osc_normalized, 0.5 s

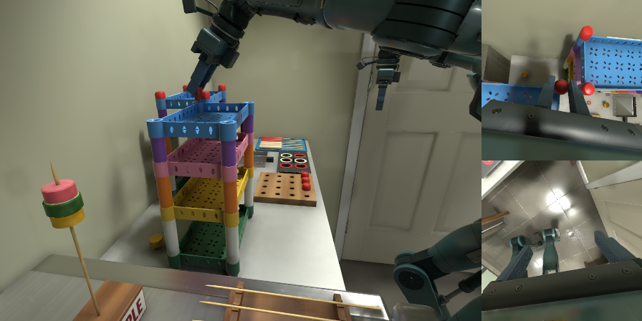R 347 -288 233, 0 0 -100, 0 -100 0, 110. L 717 283 331, 57 10 -82, 17 -98 0, 24. Base. Camera 348 751 379, 45 -82 -36, -88 -48 -2

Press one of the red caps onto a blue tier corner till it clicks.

[0.000, 0.000, 0.000, 0.000, 0.000, 0.000, -1.00, 0.001, -0.002, -0.101, 0.000, 0.000, 0.000, 1.00, 0.000, 0.000, 0.000]
